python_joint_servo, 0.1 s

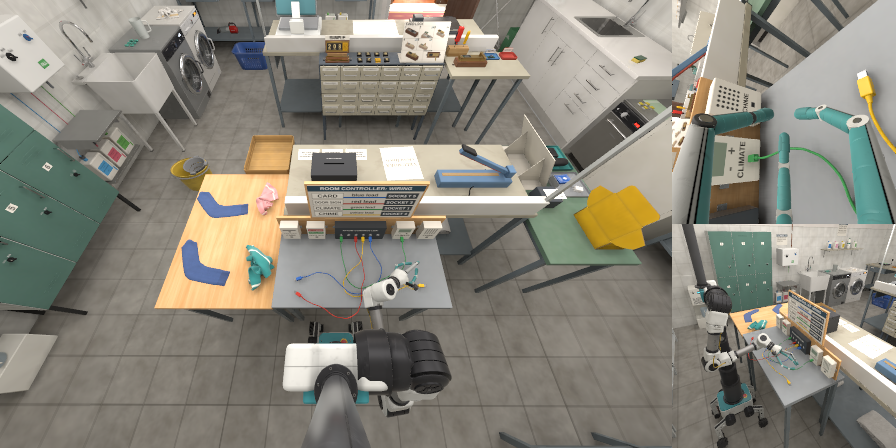R joints -23 1 -8 119 -57 -66 -110, 411 -396 947, 55 -68 -49, -28 41 -87, 31, tips 0 -22 200, 19 11 200, -19 11 200. Torso joints 511. Base. Head 0 60. Camera 38 -6 2019, 50 0 -87, 0 -100 0
arm.servo_j([-0.400, 0.014, -0.134, 2.071, -0.987, -1.154, -1.919])
arm.gripper.move(0.031)
arm.move_thumb(0.000, -0.022, 0.200)
arm.move_index(0.019, 0.011, 0.200)
arm.move_middle(-0.019, 0.011, 0.200)
torso.move(0.511)
base.move(0.000, 0.000, 0.000)
head.move(-0.002, 1.051)

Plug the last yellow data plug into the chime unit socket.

arm.servo_j([-0.355, -0.085, -0.107, 2.037, -1.079, -1.286, -1.861])
arm.gripper.move(0.030)
arm.move_thumb(0.000, -0.021, 0.200)
